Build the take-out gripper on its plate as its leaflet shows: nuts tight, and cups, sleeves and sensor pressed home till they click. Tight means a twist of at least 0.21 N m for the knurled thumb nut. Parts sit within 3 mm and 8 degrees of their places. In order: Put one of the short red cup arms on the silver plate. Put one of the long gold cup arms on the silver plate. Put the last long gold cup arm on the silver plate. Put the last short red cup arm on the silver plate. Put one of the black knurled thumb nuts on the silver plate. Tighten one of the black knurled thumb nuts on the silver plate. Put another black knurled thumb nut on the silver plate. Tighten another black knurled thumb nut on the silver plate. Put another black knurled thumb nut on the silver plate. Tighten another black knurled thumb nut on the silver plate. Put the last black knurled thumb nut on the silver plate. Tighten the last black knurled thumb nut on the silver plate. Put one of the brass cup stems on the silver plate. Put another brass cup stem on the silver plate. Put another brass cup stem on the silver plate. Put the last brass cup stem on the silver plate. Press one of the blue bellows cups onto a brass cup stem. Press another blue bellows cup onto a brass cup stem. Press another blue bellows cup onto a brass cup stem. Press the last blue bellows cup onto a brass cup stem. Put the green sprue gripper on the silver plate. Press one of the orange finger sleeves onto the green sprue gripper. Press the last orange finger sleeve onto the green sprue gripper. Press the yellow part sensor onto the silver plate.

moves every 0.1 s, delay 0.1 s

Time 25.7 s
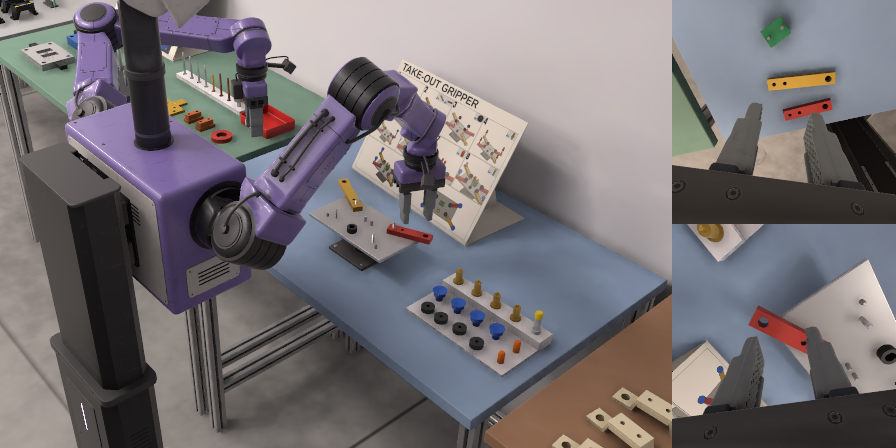C534 R547738609500600501403500474040e512637547 L455725679500600500543500410041e372667691

R548495444 L497533495500443500500
R548495444 L498533495500443500500
R549496444 L498533494501443500500
R547500446 L498534494501443500500e502518505
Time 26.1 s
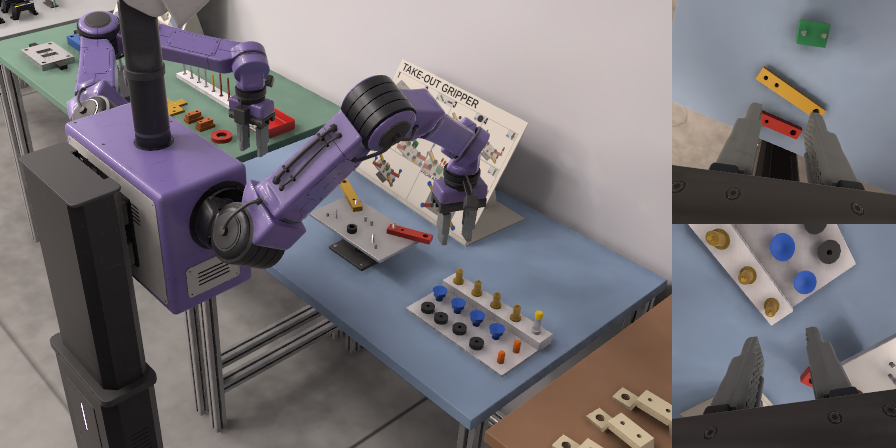C534 R564736588500600501403500474040e516639533 L454737677500600500593500462041e372672693

R544507450 L498536494500443500500
R533513461 L498539495500445500500
R519515478 L497543496500447500500
R507511492 L498539497500458499500
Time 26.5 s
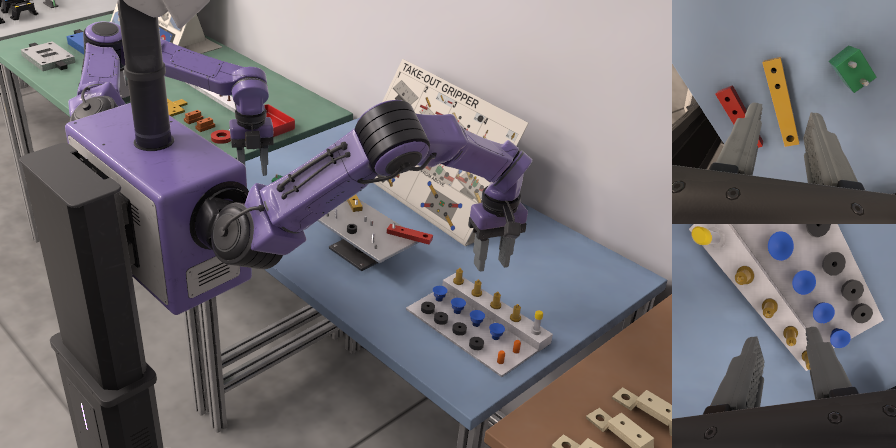C534 R577740572500600500403500474040e521644525 L453752675499600500595501532041e374679694

R502505499 L498529498500475499500
R500501501 L499516499500489499500
L499507499500497500500
hold
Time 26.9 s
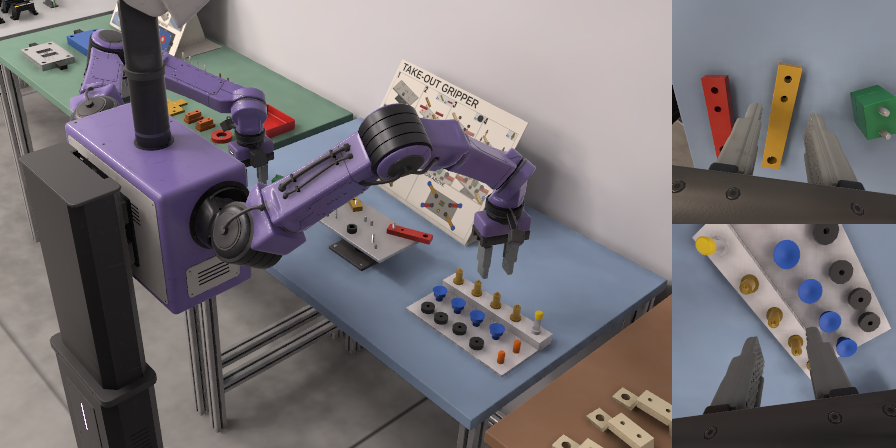C534 R577741572500600500403500474040e521644525 L453760675500600500585500553041e375682695

hold
hold
hold
L500508499
L500515498
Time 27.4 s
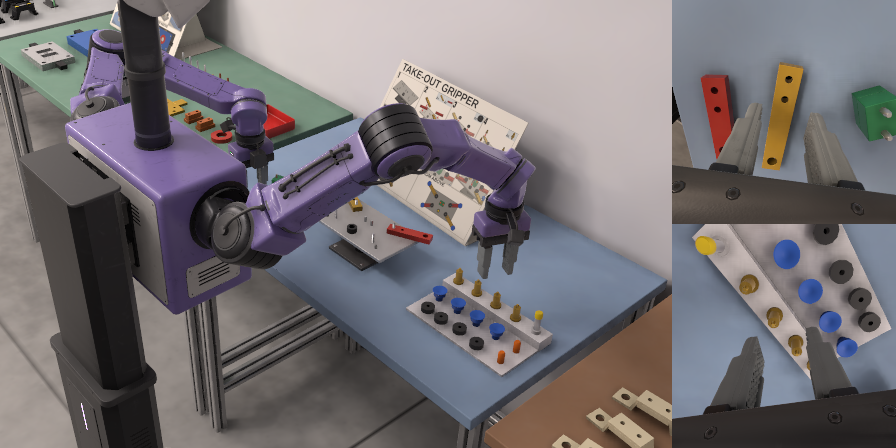C534 R577741572500600500403500474040e521644525 L453761675500600500585500553041e375682695

L500520498
L500517499
L500511500
hold
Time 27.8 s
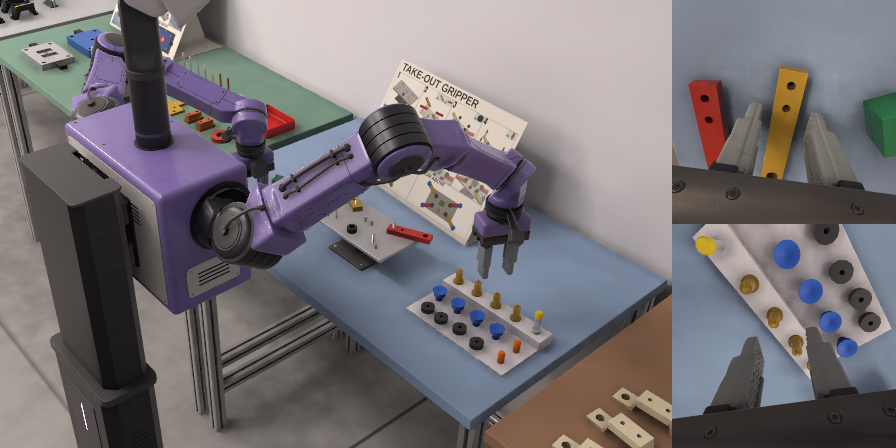C534 R577741572500600500403500474040e521644525 L453767674500600500585500553041e377684695

L500501500
hold
hold
L500500500500500500460
hold
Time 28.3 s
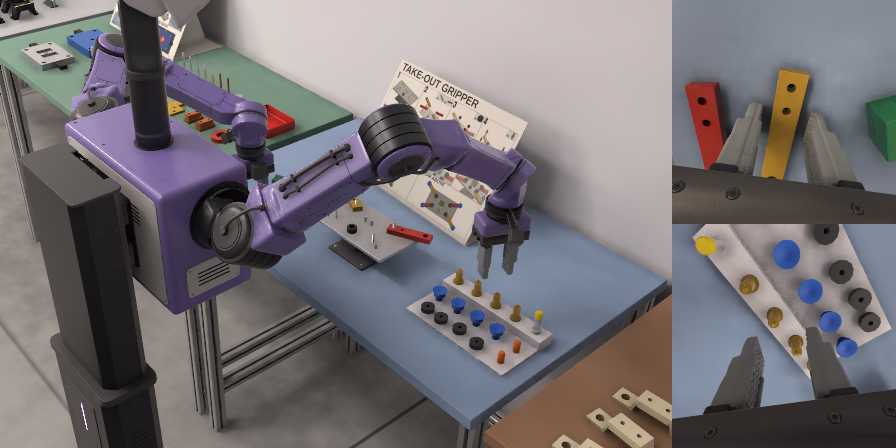C534 R577741572500600500403500474040e521644525 L453767674500600500585500553029e377684695

hold
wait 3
L500495500
L500488499
L506476493
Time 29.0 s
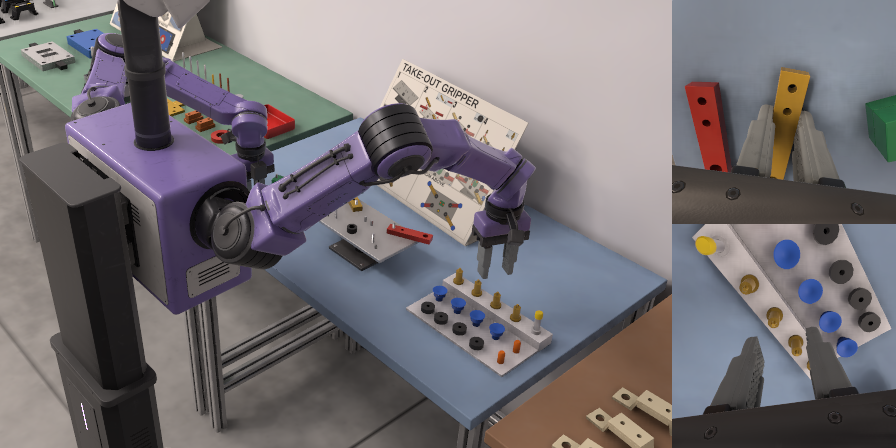C534 R577741572500600500403500474040e521644525 L453767674500600500585500553021e376684695

L515465483500502500500
R500500499 L527462471500504500500
L537469460500505500500
L544478453500506500500
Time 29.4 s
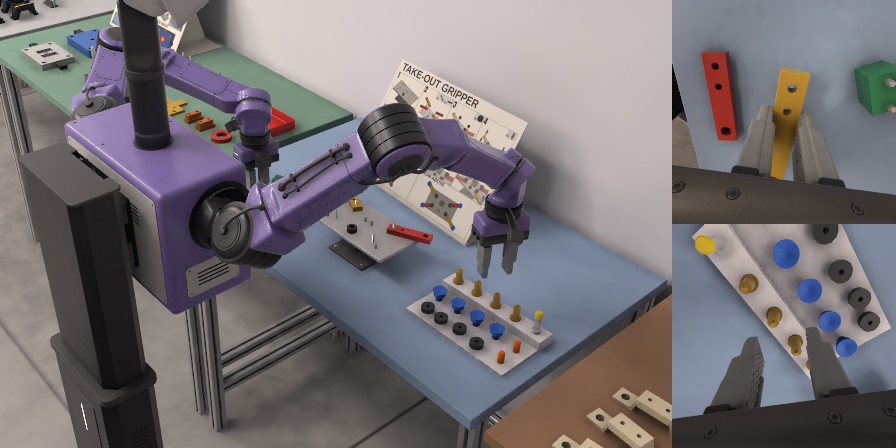C534 R577741572500600500403500474040e521644525 L459755667500600500586500550021e386678695

L547483450500506500500
L548484450499506500500
L547484449499506499500
L547484449499506499500
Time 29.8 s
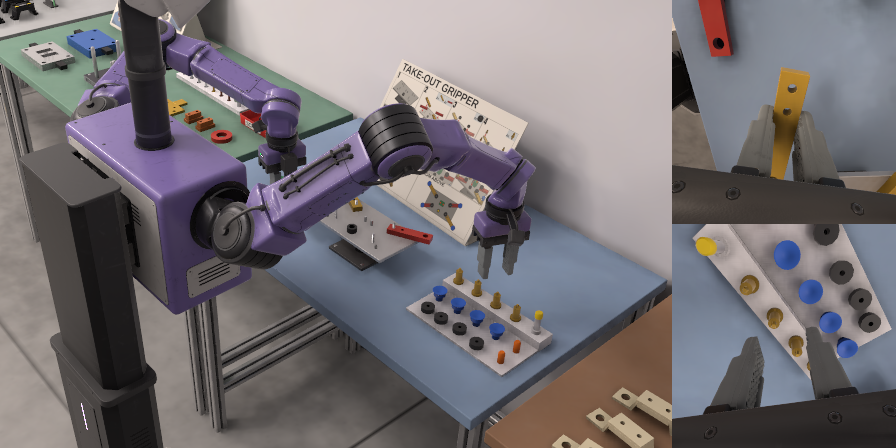C534 R577741572500600500403500474040e521644525 L476748648499600501590501544021e410674690

L547485449499506499500
L548485449499506499500
L548485449500506499500
L548485450500506499500
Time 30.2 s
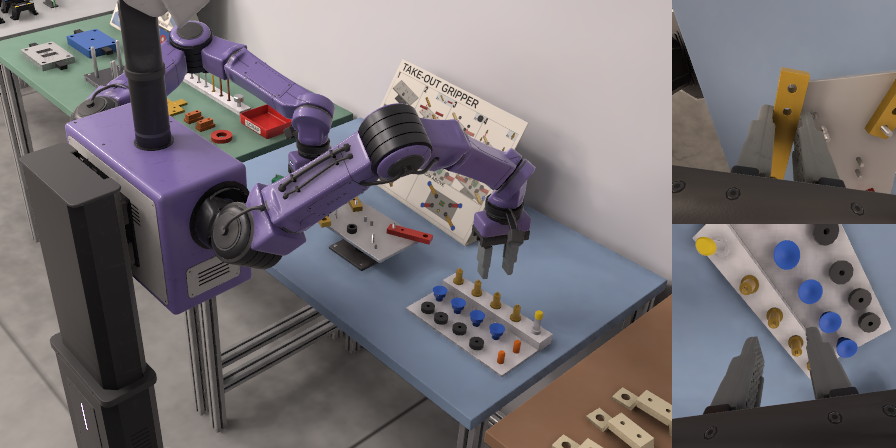C534 R577741572500600500403500474040e521644525 L493742629499600500593501536021e430672677

L547484450500507499500
L546489451499506499500
L543496455499506499500
L534506465
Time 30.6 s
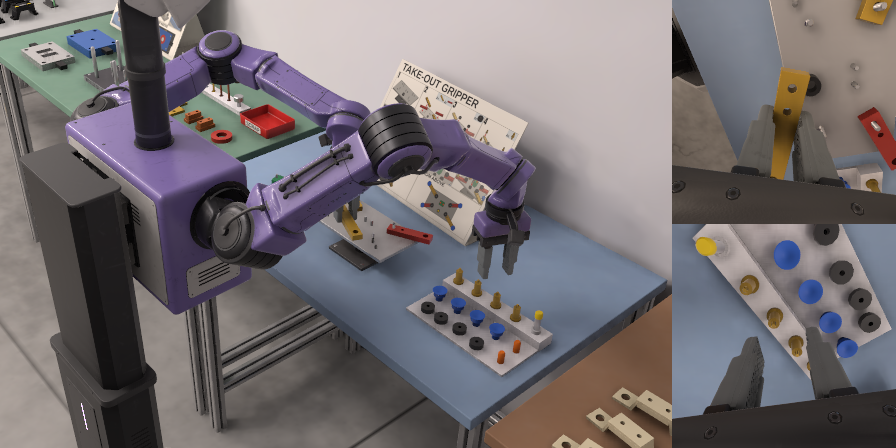C534 R577741572500600500403500474040e521644525 L510737610498600500596501529021e446672658

L521513479500503498500
L510515492
L503512499
hold
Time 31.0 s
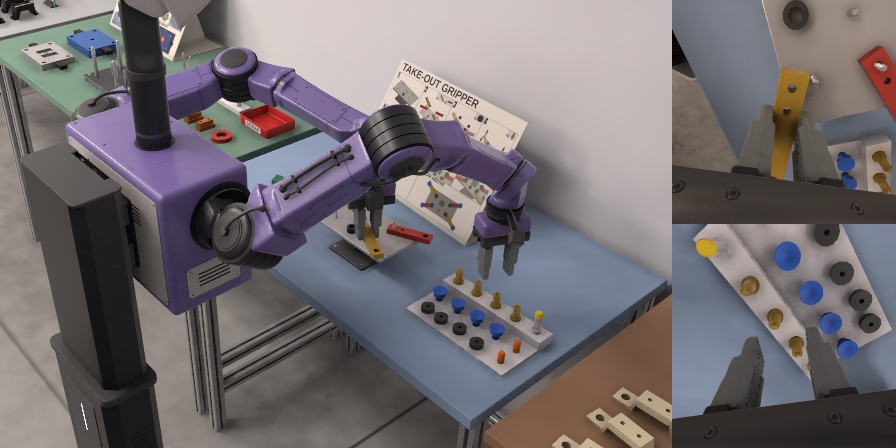C534 R577741572500600500403500474040e521644525 L517742601500600500597500525021e450676651

L500502501
hold
hold
hold
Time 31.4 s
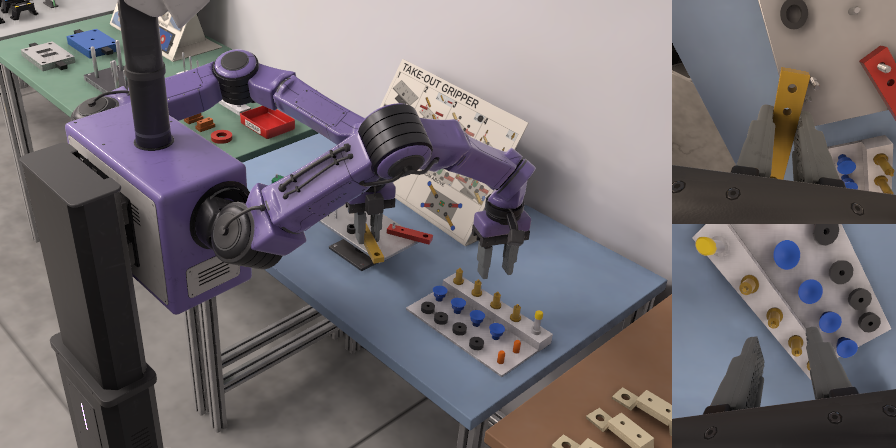C534 R577741572500600500403500474040e521644525 L517743602500600500597500525021e450676652

hold
L501500500
L503500501
L505501501
L506501502
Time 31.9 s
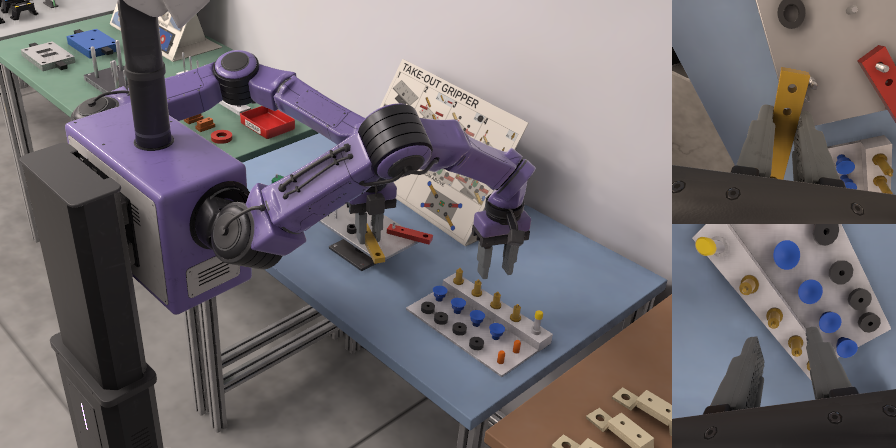C534 R577741572500600500403500474040e521644525 L518743602500600500597500525021e451676651

L506500501
L506500501
L506500501
L506501502
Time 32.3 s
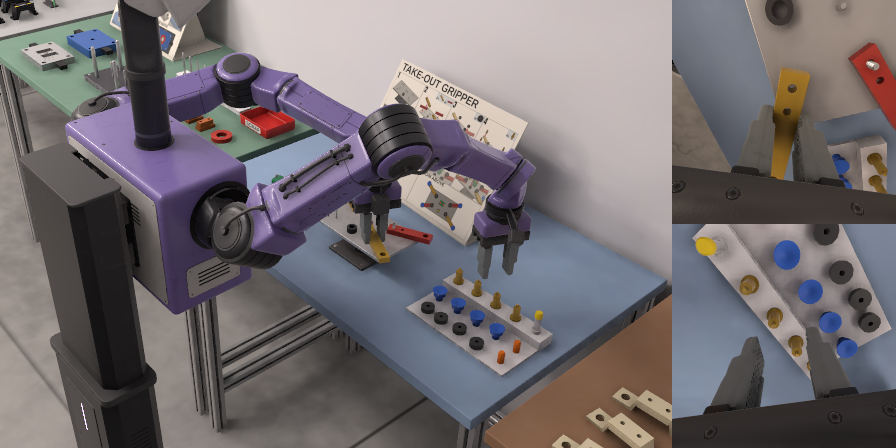C534 R577741572500600500403500474040e521644525 L521743602500600500597500525021e452677649

L506500502
L506501502
L504502501
L502505500
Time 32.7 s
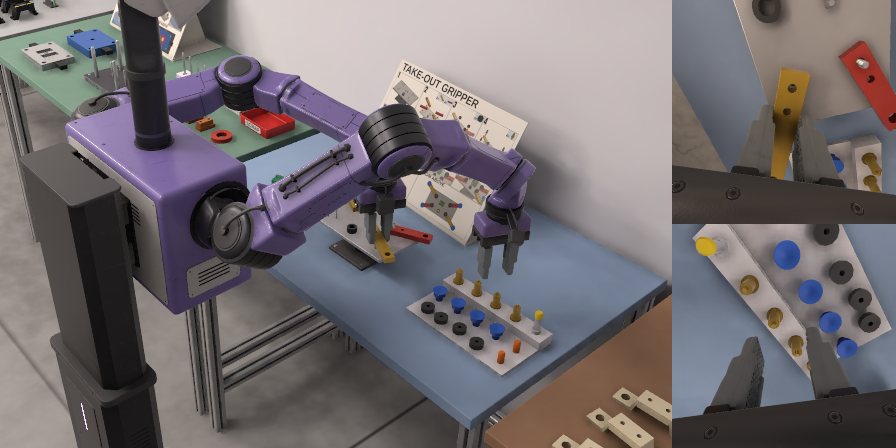C534 R577741572500600500403500474040e521644525 L523744603500600500597500525021e452678648

L500506500
L499506500
L499506500
L500506500
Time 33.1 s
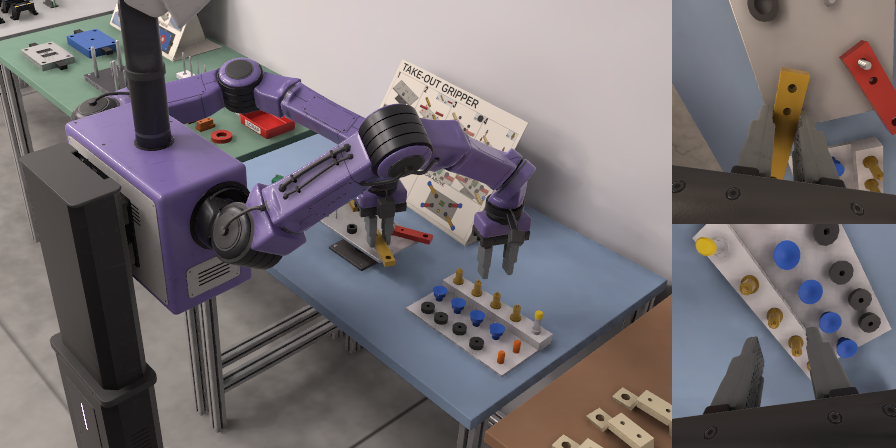C534 R577741572500600500403500474040e521644525 L523746603500600500597500525021e453679648

L500507500
L500506500
L500506500
L500506500
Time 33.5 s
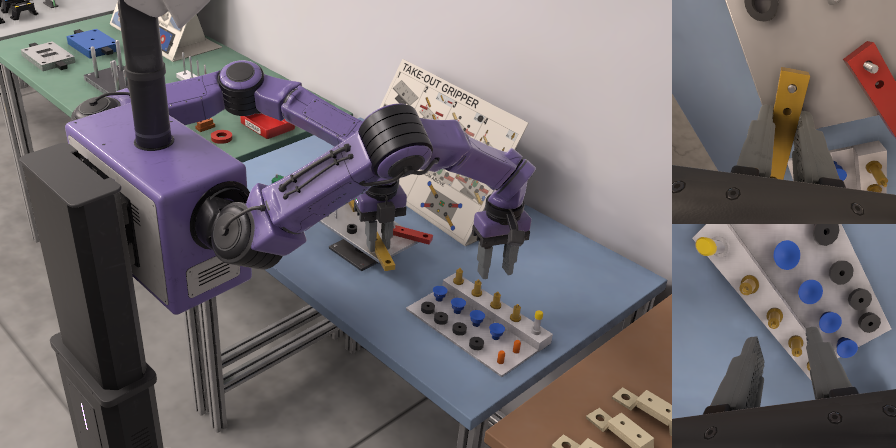C534 R577741572500600500403500474040e521644525 L523749603500600500597500525021e453680647

L500506500
L499505500
L499503500
hold
